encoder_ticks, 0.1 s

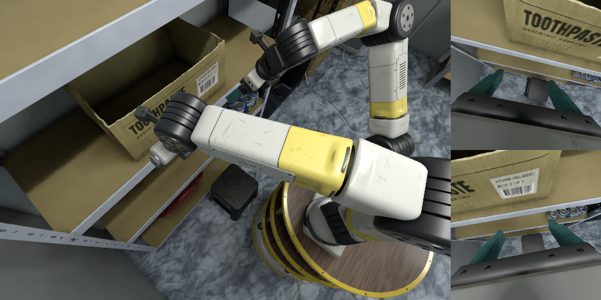R joints 24 40 93 99 107 -85 -109, 584 53 1205, 52 -1 -86, 5 -100 4, 95. L joints 57 7 40 92 -4 58 -19, 585 361 1206, 40 -3 -91, 0 -100 3, 95. Camera 310 477 1724, 28 -37 -89, -77 -64 3
2324,2508,3106,3180,3263,1076,810,95,2700,2122,2505,3098,2003,2704,1836,95

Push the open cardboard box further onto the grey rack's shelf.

done
